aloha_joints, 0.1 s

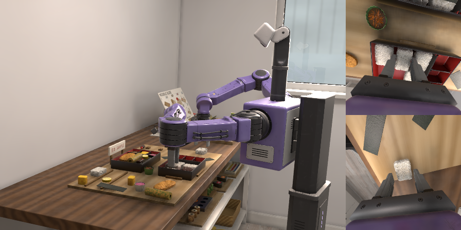R joints 125 37 51 109 90 80 -63, 471 -150 65, 0 0 -100, 99 15 0, 54. L joints 88 61 92 124 -55 -111 -67, 413 202 55, 0 0 -100, 24 -97 0, 41. Torso joints 668. Base. Camera -483 1596 542, 54 -83 -17, -83 -55 4
[1.539, 1.072, 1.603, 2.170, -0.951, -1.932, -1.178, 0.43, 2.183, 0.645, 0.896, 1.902, 1.564, 1.401, -1.103, 0.57, 0.668, 0.000, 0.000, 0.000]

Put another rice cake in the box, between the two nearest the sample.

[1.537, 1.074, 1.602, 2.170, -0.958, -1.928, -1.180, 0.42, 2.183, 0.645, 0.896, 1.902, 1.564, 1.401, -1.103, 0.57, 0.668, 0.000, 0.000, 0.000]
